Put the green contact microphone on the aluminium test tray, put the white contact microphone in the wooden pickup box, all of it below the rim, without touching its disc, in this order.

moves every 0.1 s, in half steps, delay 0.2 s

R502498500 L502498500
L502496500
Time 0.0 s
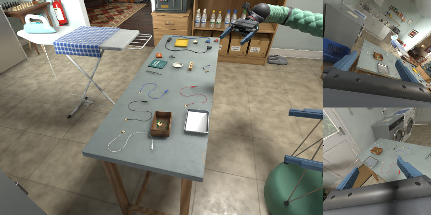C541 R579596476426538445442506582110e705605594 L571592325413520545537464586110e702584205

L500494502501500502500
L497490505503502503500
L492486508507504506500
L487480511509506506500
L484476517512508509500
L483472520514510512500
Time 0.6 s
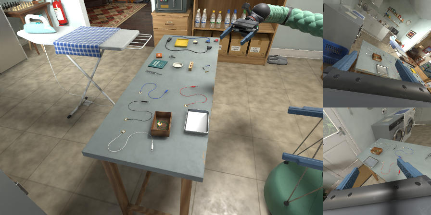C541 R579596476426538445442506582110e705605594 L569591326413517547539463585110e700585205

L479470526516514512500
L479468528516516512500
L480466532516518512500
L479466536516520512500
L479468542516524512500e437542511
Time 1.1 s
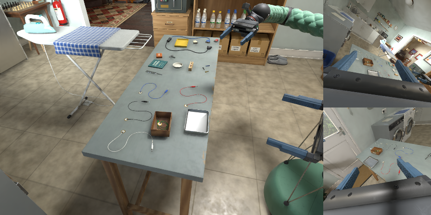C541 R579596476426538445442506582110e705605594 L564584332418502557551457574110e692592206

L482472547516526512500e434542517
L485476552514528512500e432546518
L486486556510532509500
L487492559505534505500
L489500561501534502500e420538534
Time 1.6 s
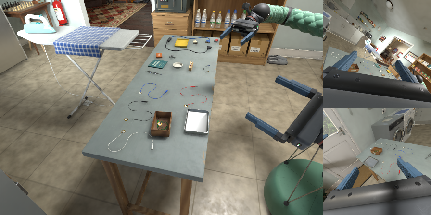C541 R579596476426538445442506582110e705605594 L558577342431487572568454557110e677602210

L489508567498536501500e414542538
L486522571492536498500e411544544
L487530569486534497500e412538548
L486544571481532493500e413534551
L483552570476528490500e412528556
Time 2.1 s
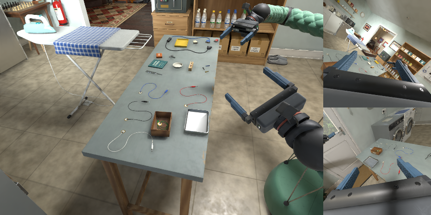C541 R579596477426538445442506582110e705605594 L554578361460485591585455529110e657613218

L478560571470524486500e411524560
L473568567465520485500e412522565
L468572562463516485500e413516569
L463576557459512484500e417514570
L460578552455504483500e421510571
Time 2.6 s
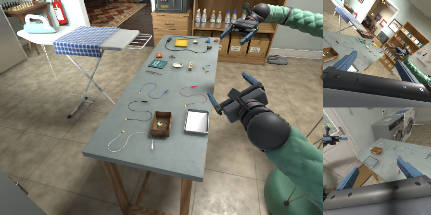C541 R579596477426538445442506582110e706605594 L548594380484510598586452519110e635620232

L456574545454498485500e424508574
L452570537454494485500e425502578
L447568532452488484500e429498577
L446560526454482486500e433494578
L447554522455478491500e437494579
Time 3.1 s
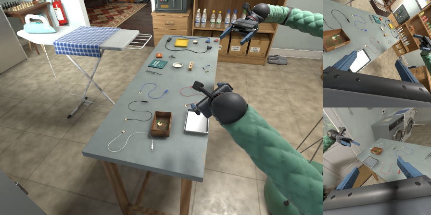C541 R579596477426538445443506582110e706605594 L536615394493550586579449536110e615622251

L449544514456476493500e444492575
L448536510458474494500e449492574
L449526506462472497500e450490576
L453520505465470500500e455488571
L460512502469472501500e464490563
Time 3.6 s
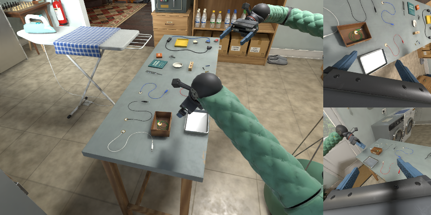C541 R579596477426538445442506582110e706605594 L521630399485580558564463568110e601619269

L463506499471472501500e466492564
L467502498475474502500e471492557
L473496500478476505500e475492551
L478494499482478506500e478492546
L482494500484482504500e481494543
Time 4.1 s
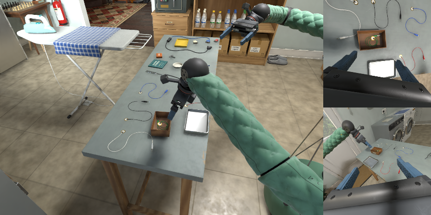C541 R579596477426538445442506582110e706605594 L509634400474593527543486589110e592616284

L486492497489486503500e485496535
L490494498491488504500e489498528
L494494499495492503500e490498524
hold
hold
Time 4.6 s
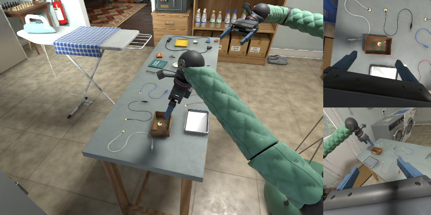C541 R579596477426538445442506582110e706605594 L504633400468594511528499596110e589614292

hold
hold
hold
L503496497
L503494495
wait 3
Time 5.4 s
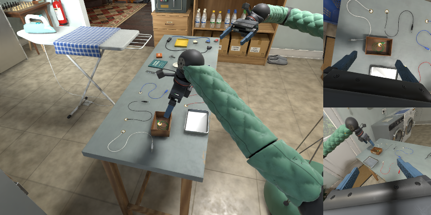C541 R579596477426538445442506582110e706605594 L504633400467594509527500596110e588613292

L498510500500500502471
L494524500500500502460
L490538500500500500460
L488540499500500500460
L490536500500500500460
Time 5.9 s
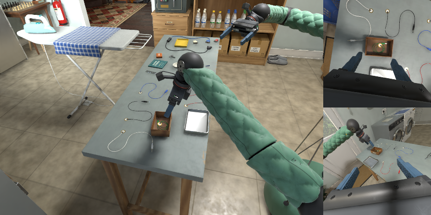C541 R579596477426538445442506582110e706605594 L503636400467594509527500596072e588614292

L494526500500500500479
L498512500
hold
hold
L500496498
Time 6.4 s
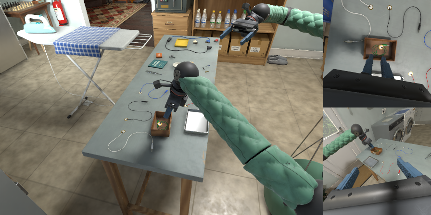C541 R579596477426538445442506582110e706605594 L501644401467594509527500596022e589618293

hold
L499504498500496500509
L493514496499492498500
L487530495500486494500
L485540494500480492500
L487548495500484494500
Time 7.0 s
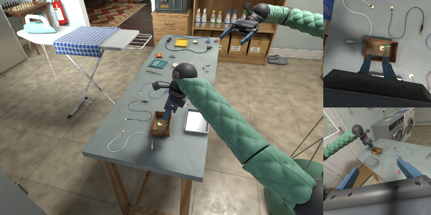C541 R579596477426538445442506582110e706605594 L499646400468594507523500597031e588618294

L493550496499492498500
L499550498
L502540499
L502526499
L502510499
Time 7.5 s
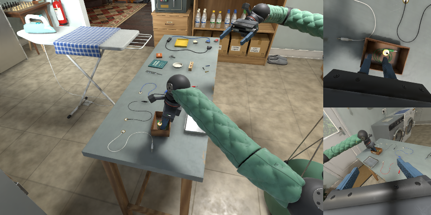C541 R579596477426538445442506582110e706605594 L496659400471596504514500599031e588623298

L502500499
hold
hold
L501500496
L503504497
L503506497
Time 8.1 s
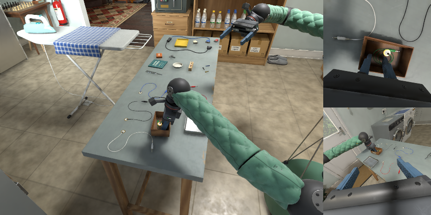C541 R579596477426538445442506582110e706605594 L497662400471596504514500599031e589625298

L502506499
L500506498
L502508499
L502496499
hold
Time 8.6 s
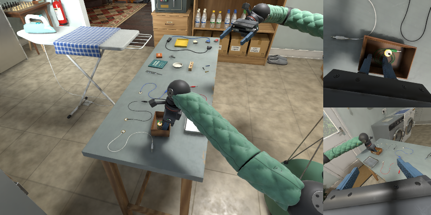C541 R579596477426538445442506582110e706605594 L497664400471596504514500599031e589626297

hold
hold
hold
hold
L500496498500500500475
hold
